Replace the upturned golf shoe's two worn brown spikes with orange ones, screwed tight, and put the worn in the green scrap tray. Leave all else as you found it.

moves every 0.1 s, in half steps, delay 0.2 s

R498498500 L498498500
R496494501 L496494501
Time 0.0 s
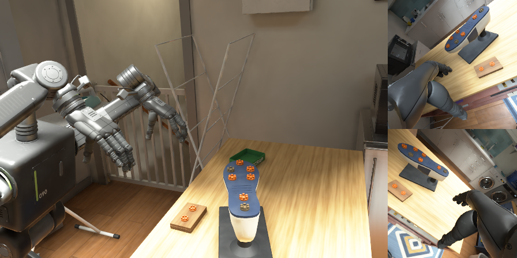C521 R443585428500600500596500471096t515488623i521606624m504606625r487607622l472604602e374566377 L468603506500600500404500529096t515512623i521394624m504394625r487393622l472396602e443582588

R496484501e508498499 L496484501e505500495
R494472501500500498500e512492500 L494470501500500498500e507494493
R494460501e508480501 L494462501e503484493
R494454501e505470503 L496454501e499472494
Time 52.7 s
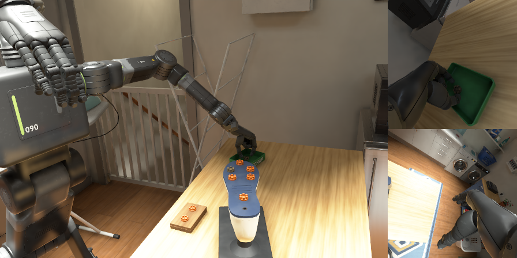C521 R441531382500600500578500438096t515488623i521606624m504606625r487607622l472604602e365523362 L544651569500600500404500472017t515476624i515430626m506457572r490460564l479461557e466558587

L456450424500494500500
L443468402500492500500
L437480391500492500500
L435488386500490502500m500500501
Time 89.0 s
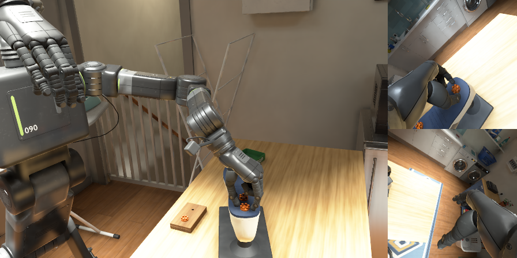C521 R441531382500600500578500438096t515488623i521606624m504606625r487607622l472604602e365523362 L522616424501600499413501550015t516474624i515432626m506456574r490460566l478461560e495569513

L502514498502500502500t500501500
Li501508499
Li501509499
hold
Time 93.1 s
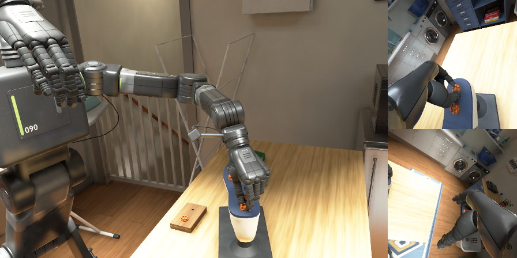C521 R441531382500600500578500438096t515488623i521606624m504606625r487607622l472604602e365523362 L523616424501600499461501592006t518469624i516441625m506454563r490457556l478458551e496568520

L500512498502510502500
L500512498504510503500
L500512498504510501500
L500512498504510501500t496463482
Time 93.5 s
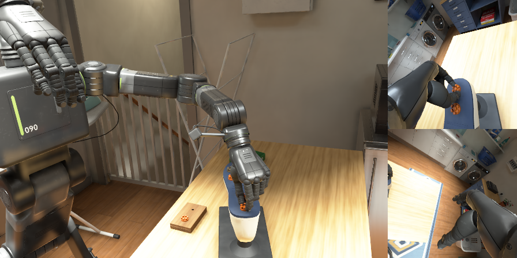C521 R441531382500600500578500438096t515488623i521606624m504606625r487607622l472604602e365523362 L523616424501600499466501594006t518469624i516441625m506454563r490457556l478458551e496569520

L500514498502508502500
L500514498502506502500
hold
hold
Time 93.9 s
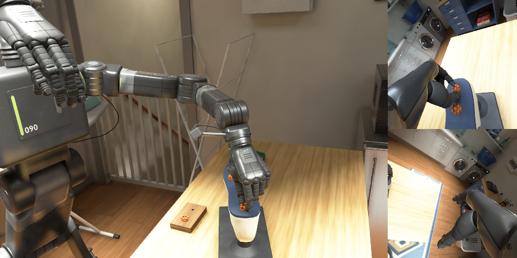C521 R441531382500600500578500438096t515488623i521606624m504606625r487607622l472604602e365523362 L523616424501600499470501595006t518469624i516441625m506454563r490457556l478458551e496569519

L500510498504492503500t497472488i506531484
L500508498504484503500t498490497i502511496
L500504498502480500500t500501500i500499500
L502504498502482500500t501501500i500499500
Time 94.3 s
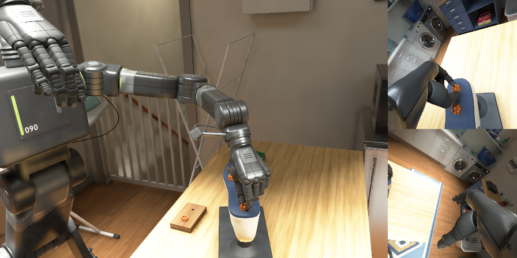C521 R441531382500600500578500438096t515488623i521606624m504606625r487607622l472604602e365523362 L523616424500600499467501594007t517469624i516441625m506454563r490457556l478458551e496569519

L502502498502486500500t502501500i500499500
L502498498502492500500t502501500i500499500
L504484499t501505500i500495500m500500502r500501501l500501501
L504468501t499505500i500494499m500499504r500503503l500500503
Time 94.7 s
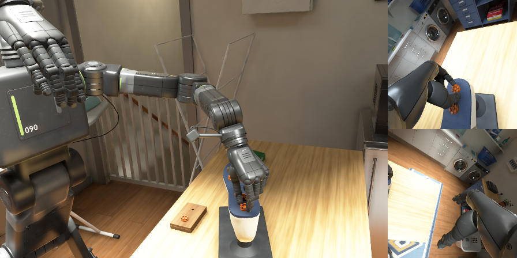C521 R441531382500600500578500438096t515488623i521606624m504606625r487607622l472604602e365523362 L522616424500600500456500590011t517472624i515437626m506454563r490457556l478458551e496568519

L502454514500510500500t498503500m500501505r500502506l500501504
L500450536500522500500t498500500m500502508r500501504e504468563
L499462567500540502500i499500500m500503505r500500503l501502505
L497478593500558502500t499499500m500501504r500499504l501502503
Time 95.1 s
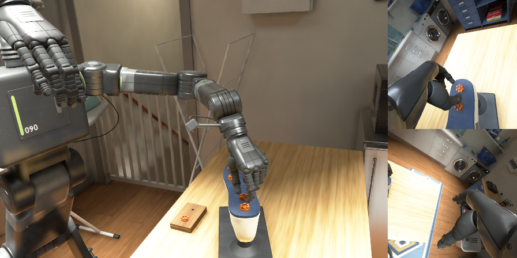C521 R441531382500600500578500438096t515488623i521606624m504606625r487607622l472604602e365523362 L522609426501600500460500592018t517476624i516431625m506455568r490460560l478459554e496566521

L498490603500570502500m500500502r500500504l501501503
L498496603500576500500i500501500r500500502
L499502605502578500500m500499502r500500502l500500501
L498504603502578502500
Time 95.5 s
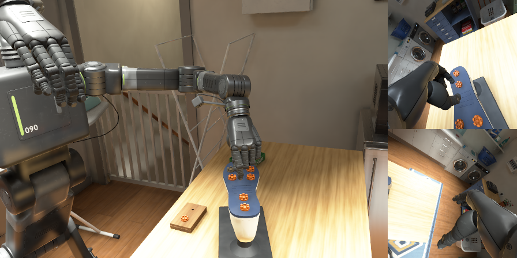C521 R441530383500600500578500438096t515488623i521606624m504606625r487607622l472604602e365523362 L520604445501600500499500600016t516475624i515431625m506457573r490460565l479461559e496564536

L497508597502568502500
L498510585502556502500
L500520561502538502500
L500526536502526502500
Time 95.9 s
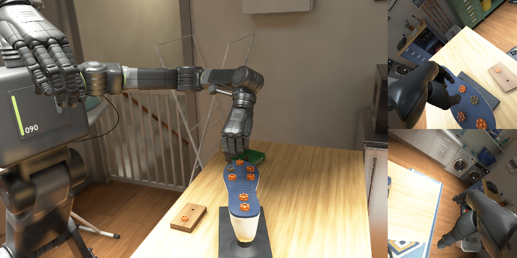C521 R441531382500600500578500438096t515488623i521606624m504606625r487607622l472604602e365523362 L519604466501600500547500588016t515475624i515431625m506456574r490460566l478461559e493565545

L502522514502514500500
hold
hold
hold
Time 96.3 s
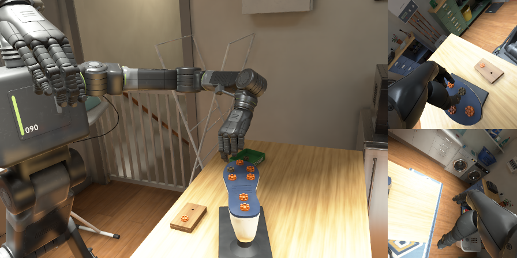C521 R441531382500600500578500438096t515488623i521606624m504606625r487607622l472604602e365523362 L519607473500600500561500579016t515475624i515431625m506456574r490460566l478461559e493566547

hold
hold
L505518497e491494529
L505532497e491496529
L505540497
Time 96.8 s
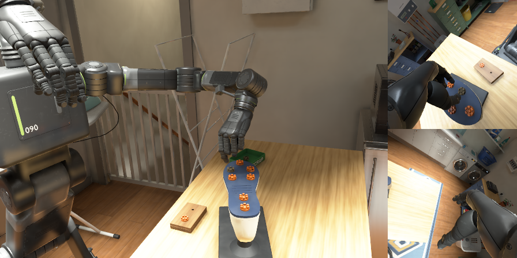C521 R441531382500600500578500438096t515488623i521606624m504606625r487607622l472604602e365523362 L519608473500600500561500579016t515475624i515431625m506456574r490460566l478461559e493566547

L503536496
L503528496
L503518496
L505510497
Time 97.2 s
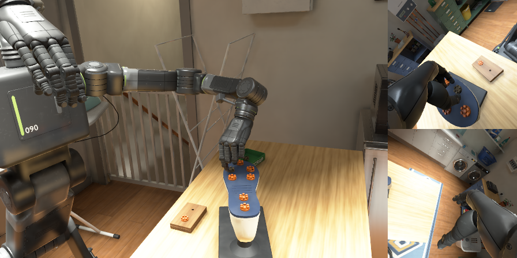C521 R441531382500600500578500438096t515488623i521606624m504606625r487607622l472604602e365523362 L519614473500600500561500580016t515475624i515431625m506456574r490460566l478461559e492568547

hold
hold
hold
L503510496500498500500
L505514497
